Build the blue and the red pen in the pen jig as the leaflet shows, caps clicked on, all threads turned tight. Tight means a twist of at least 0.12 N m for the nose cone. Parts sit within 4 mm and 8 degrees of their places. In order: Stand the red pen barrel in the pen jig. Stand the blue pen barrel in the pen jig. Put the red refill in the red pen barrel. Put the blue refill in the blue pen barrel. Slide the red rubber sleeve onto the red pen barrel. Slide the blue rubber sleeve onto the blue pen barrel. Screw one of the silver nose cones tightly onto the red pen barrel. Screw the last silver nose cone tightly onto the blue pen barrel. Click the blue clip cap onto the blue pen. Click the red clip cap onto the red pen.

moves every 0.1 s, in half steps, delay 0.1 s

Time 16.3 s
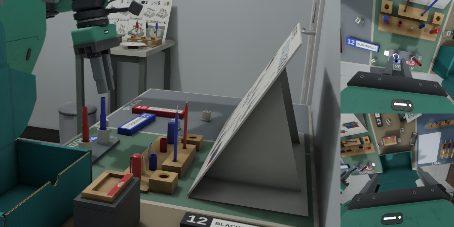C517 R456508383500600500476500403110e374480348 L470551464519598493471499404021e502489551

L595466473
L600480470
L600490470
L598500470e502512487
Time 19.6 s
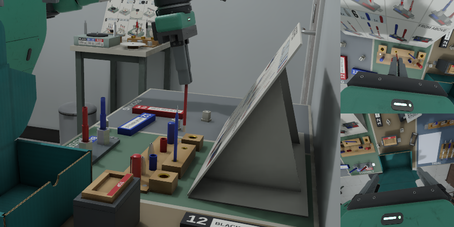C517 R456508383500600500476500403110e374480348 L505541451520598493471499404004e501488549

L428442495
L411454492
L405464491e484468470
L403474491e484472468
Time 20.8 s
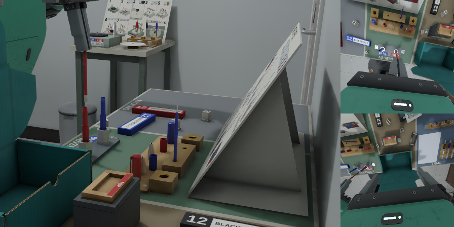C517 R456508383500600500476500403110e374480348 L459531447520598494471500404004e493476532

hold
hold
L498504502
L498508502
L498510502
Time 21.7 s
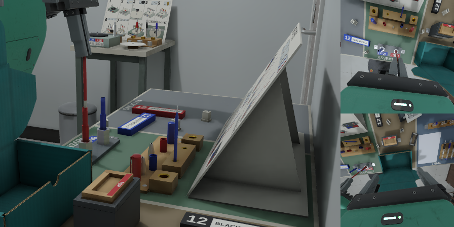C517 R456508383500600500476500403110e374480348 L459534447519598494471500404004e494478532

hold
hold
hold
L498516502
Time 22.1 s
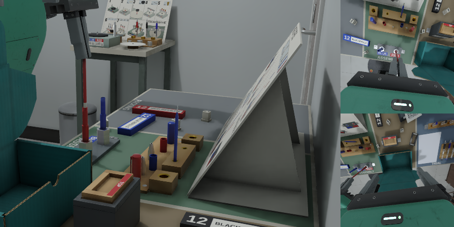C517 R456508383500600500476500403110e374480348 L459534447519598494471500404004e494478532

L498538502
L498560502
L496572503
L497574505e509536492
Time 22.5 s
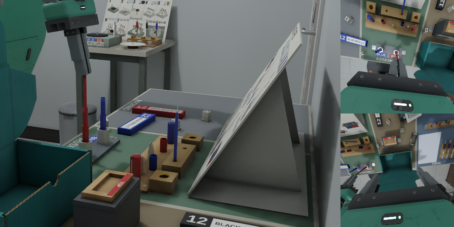C517 R456508383500600500476500403110e374480348 L459546447519598494471500404004e495484530

L496566503e507530493
L496544503e503520493
L496524503
L498508502
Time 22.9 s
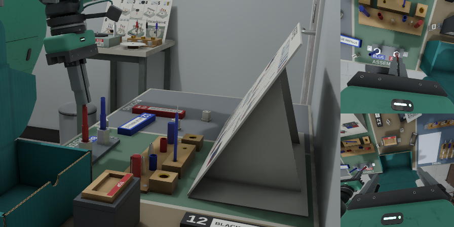C517 R456508383500600500476500403110e374480348 L459557447520598494471500404004e496488529

L498500502500500500517
L498498502
hold
hold
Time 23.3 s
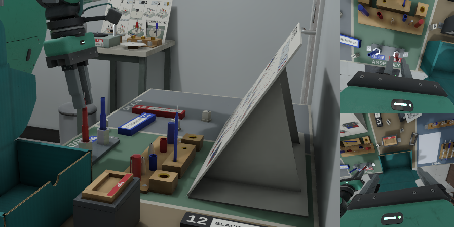C517 R456508383500600500476500403110e374480348 L459557447520598494471500404021e496489529

L498496502
L498484502
L500470502
L504456501
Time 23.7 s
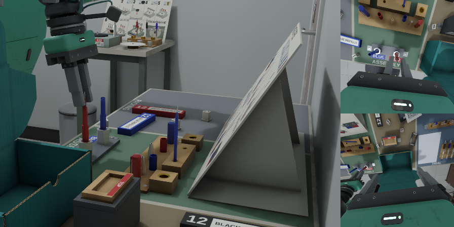C517 R456508383500600500476500403110e374480348 L459554447520598494471500404021e496487529

L512450500
L539456493
L568472484
L586484480
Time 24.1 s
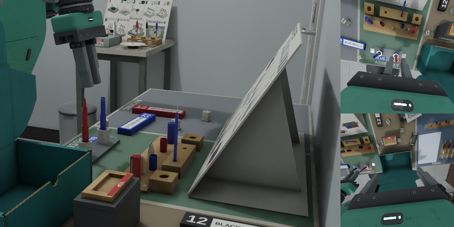C517 R456508383500600500476500403110e374480348 L467546444519598494471500404021e496485532

L594492479e506508511
L595498477e505510505
L595504477e504514497
L593512477
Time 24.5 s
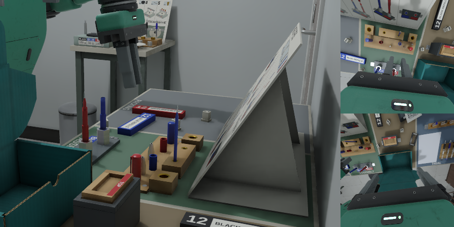C517 R456508383500600500476500403110e374480348 L488545439519598494471500404021e497487534

L586516480
L561518487
L535516494
L514508498
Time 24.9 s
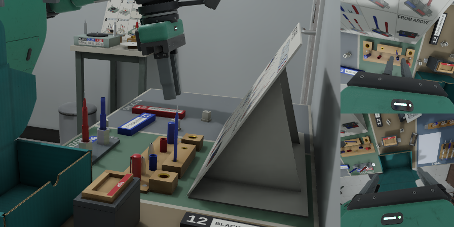C517 R456508383500600500476500403110e374480348 L502549435519598494471500404021e498492532

hold
hold
L498498502
L498500502
L498510502
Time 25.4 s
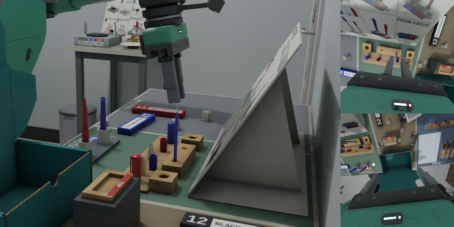C517 R456508383500600500476500403110e374480348 L502549435520598494471500404021e498492532

L498522502
L498534502
L498538502
L498528502500500498500
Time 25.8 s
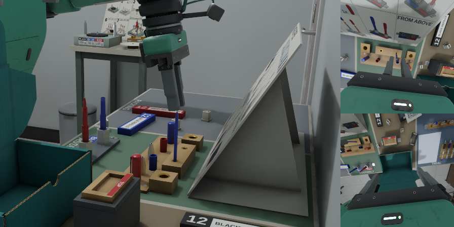C517 R456508383500600500476500403110e374480348 L502555435520598494471499404021e499496532

L498516502
L498506502
L498502502
hold
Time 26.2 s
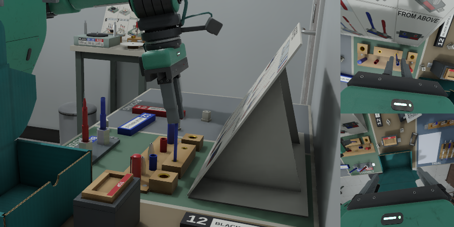C517 R456508383500600500476500403110e374480348 L502559435520598494471500404021e499497532

L498498502500500500479
Le498494498
hold
hold
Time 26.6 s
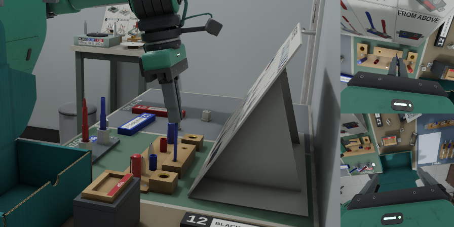C517 R456508383500600500476500403110e374480348 L502559435520598494471500404004e499496531

L498490502
L498478502
L498454502
L500428502
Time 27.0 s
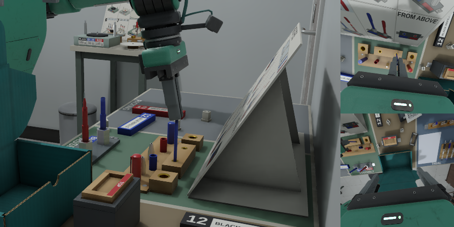C517 R456508383500600500476500403110e374480348 L502556435520598494471500404004e498494532

L492414510
L477418520e495456515
L459428534e497456527
L441442547e498460535
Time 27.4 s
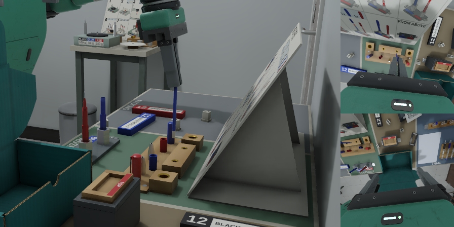C517 R456508383500600500476500403110e374480348 L499539437520598493471500404004e497485535

L431456557
L426466562500500502500
L422476565
L422484563
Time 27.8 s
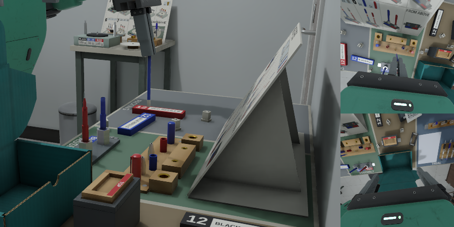C517 R456508383500600500476500403110e374480348 L485530449520598493471499404004e498479545

L422492563e500482535
L424498561e499484529
L436506552e500492522
L456512536e502500512
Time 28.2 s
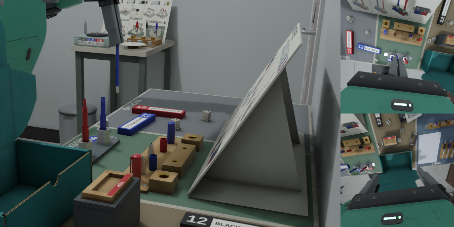C517 R456508383500600500476500403110e374480348 L469529462520598493471500404004e497475551

L475510521e503504506
L489506508e502504502
hold
hold
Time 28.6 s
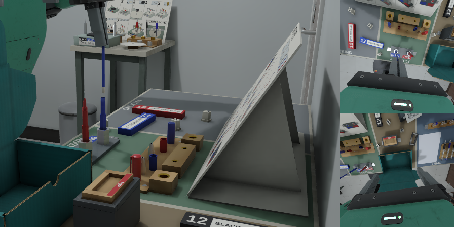C517 R456508383500600500476500403110e374480348 L465531466520598494471500404004e498475552

hold
L499502504498500500500
L499506504
L498508502
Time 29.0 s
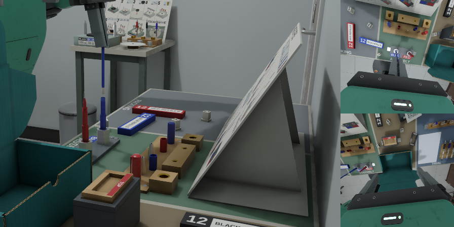C517 R456508383500600500476500403110e374480348 L465532466519598493471499404004e498476552

L498508502
L498508502
L498508502
hold
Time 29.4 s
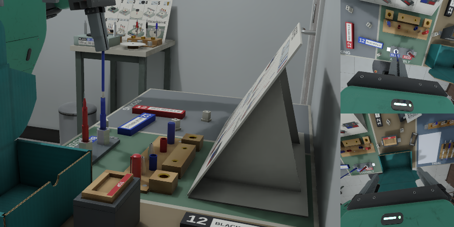C517 R456508383500600500476500403110e374480348 L465534466519598493471499404004e498477552

hold
hold
L498516502
L498538502
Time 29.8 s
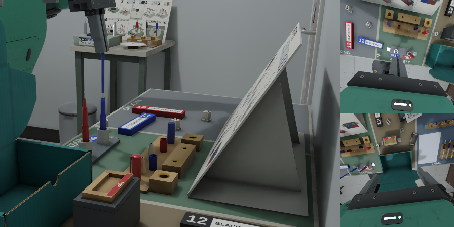C517 R456508383500600500476500403110e374480348 L465536466519598493471499404004e499478552

L498560502
L496572503
L496574503
L496566503500500500500
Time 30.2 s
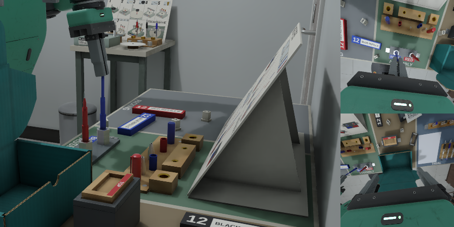C517 R456508383500600500476500403110e374480348 L465550466519598493471499404004e501486550

L496544503e505520493
L498524502
L498508502
L498502502500500500517
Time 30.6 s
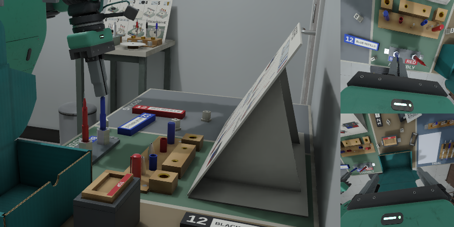C517 R456508383500600500476500403110e374480348 L464557466519598494471499404004e501489549

hold
hold
hold
L498496502500500500505
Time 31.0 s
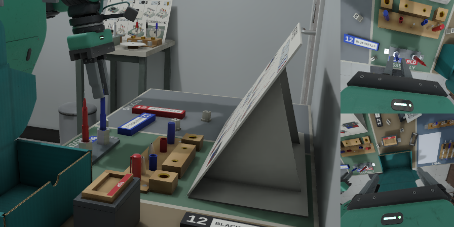C517 R456508383500600500476500403110e374480348 L464557466519598494471499404021e501489548

L498486502
L498472502
L500460502
L506456501
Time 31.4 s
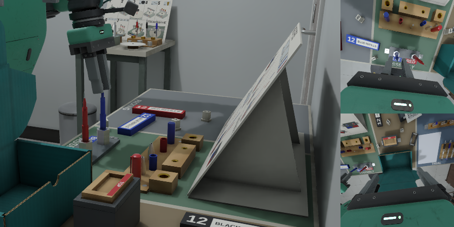C517 R456508383500600500476500403110e374480348 L464552466519598494471500404026e501486549

L530472495501500504500
L553494488501500508500
L572518485502500512500
L580532484504500511500
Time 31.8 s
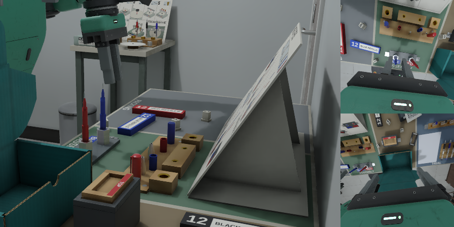C517 R456508383500600500476500403110e374480348 L475550463514599495471499404026e502489553

L580542484504500511500e508538499
L574548483504500509500
L566556484502500510500
L555560488502500512500
